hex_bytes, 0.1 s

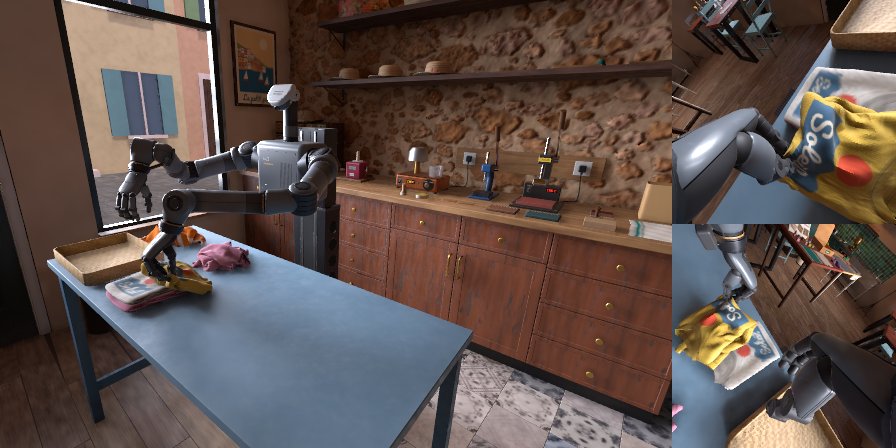R -658 328 1137, 4 99 15, -19 15 -97, 49, tips 17 14 123, 27 80 125, 6 80 125, -16 80 121. L -484 450 923, 22 97 13, 85 -25 47, 2, tips 18 -34 125, 24 -53 126, 6 -53 125, -13 -49 121. Base. Camera 562, 1 30 95, 100 -2 0

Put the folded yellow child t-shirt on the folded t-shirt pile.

89E8DA82983B7F97F47B5800800800800800800800800800800800800800800800800800800FFF800800800800800800800800800800800800800800800
